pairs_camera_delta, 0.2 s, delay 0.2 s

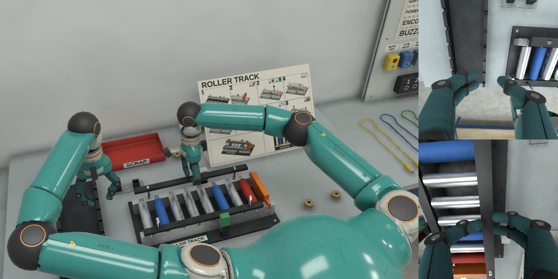R -52 118 1309, 0 79 61, -31 -58 76, 14, tips 0 -17 130, 12 14 131, -12 14 131. L -293 154 1142, 0 78 62, 95 -19 25, 31, tips 0 25 145, 12 -24 147, -12 -24 147. Base. Camera 1003, 0 -78 -62

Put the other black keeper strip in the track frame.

R: position x=+0 y=+5 z=+4 grip=-14 thumb thumb_x=+0 thumb_y=+10 thumb_z=-7 index index_x=+0 index_y=-7 index_z=-4 middle middle_x=+0 middle_y=-7 middle_z=-4 | L: position x=+0 y=+0 z=+0 grip=+1 thumb thumb_x=+0 thumb_y=+0 thumb_z=+0 index index_x=+0 index_y=+0 index_z=+0 middle middle_x=+0 middle_y=+0 middle_z=+0 | base forward=+0 left=+0 turn_left=+0.0
